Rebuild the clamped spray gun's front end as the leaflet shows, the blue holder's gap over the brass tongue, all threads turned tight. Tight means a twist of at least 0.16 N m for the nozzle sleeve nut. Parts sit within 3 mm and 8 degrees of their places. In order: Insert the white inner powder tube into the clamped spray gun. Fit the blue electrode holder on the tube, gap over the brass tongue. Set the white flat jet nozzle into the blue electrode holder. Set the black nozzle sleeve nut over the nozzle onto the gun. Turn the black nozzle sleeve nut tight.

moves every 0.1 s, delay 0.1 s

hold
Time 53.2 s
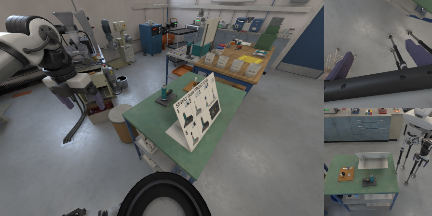C545 R427572324499600501600501496110e416543238

Re498505502
Re495511505
Re495511505
hold
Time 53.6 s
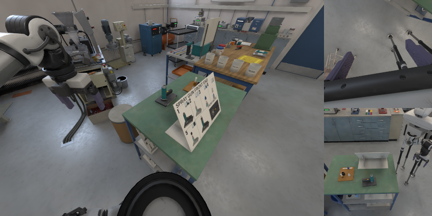C545 R427572324499600501600501496110e414546239

hold
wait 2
B500499500
B499496500
B497490500
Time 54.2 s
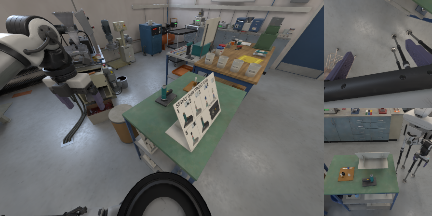C545 R427572324499600501600501496110e415546240

B495483500
B494477500
B493472500
B492468500
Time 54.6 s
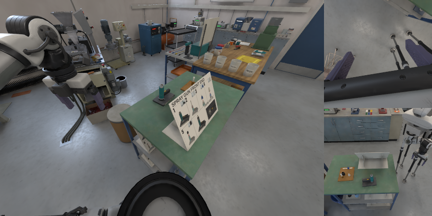C545 R427572324499600501600501496110e416546239

B491464500
B490461500
B489459500
B488457500
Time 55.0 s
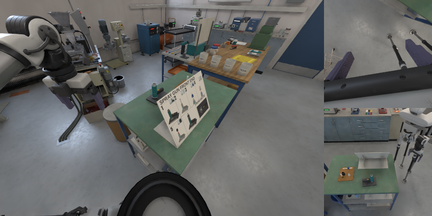C545 R427572324499600501600501496110e416546239

B488457500
B489458500
B490459500
B490461500
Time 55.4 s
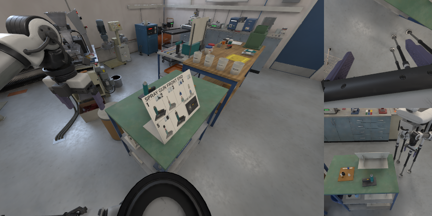C545 R427572324499600501600501496110e416546239

B490464500
B491469500
B493474500
B495479500
